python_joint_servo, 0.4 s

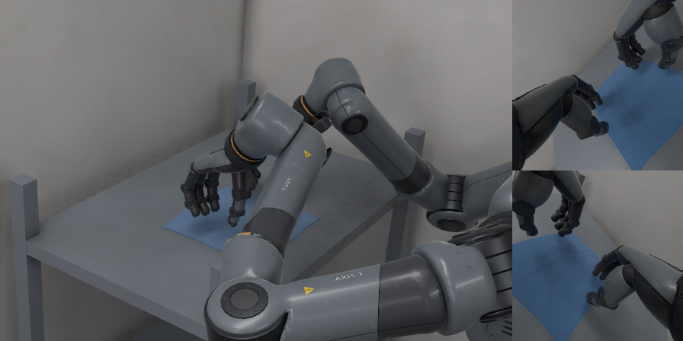R joints 43 22 -28 117 28 -105 36, 561 -45 1251, -1 1 -100, 96 29 -1, 35, tips 17 20 124, 26 71 125, 6 73 124, -15 73 121. L joints 55 59 -44 127 54 -86 59, 555 99 1257, 0 0 -100, -98 20 0, 36, tips 17 -20 124, 26 -72 125, 6 -73 124, -15 -73 121. Torso joints 840. Camera -128 1101 1912, 48 -77 -43, -83 -55 7
right.servo_j([0.751, 0.375, -0.488, 2.048, 0.489, -1.832, 0.633])
right.gripper.move(0.035)
right.move_thumb(0.017, 0.020, 0.124)
right.move_index(0.026, 0.071, 0.125)
right.move_middle(0.006, 0.073, 0.124)
right.move_ring(-0.015, 0.073, 0.121)
left.servo_j([0.963, 1.025, -0.765, 2.208, 0.934, -1.506, 1.026])
left.gripper.move(0.036)
left.move_thumb(0.017, -0.020, 0.124)
left.move_index(0.026, -0.072, 0.125)
left.move_middle(0.006, -0.073, 0.124)
left.move_ring(-0.015, -0.073, 0.121)
torso.move(0.840)

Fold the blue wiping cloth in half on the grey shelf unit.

right.servo_j([0.733, 0.374, -0.506, 2.050, 0.472, -1.812, 0.637])
right.gripper.move(0.036)
right.move_thumb(0.017, 0.021, 0.124)
right.move_index(0.026, 0.073, 0.125)
right.move_middle(0.006, 0.073, 0.125)
left.servo_j([0.944, 1.011, -0.794, 2.207, 0.892, -1.487, 1.037])
left.move_thumb(0.017, -0.021, 0.124)
left.move_index(0.026, -0.073, 0.125)
left.move_middle(0.006, -0.073, 0.125)
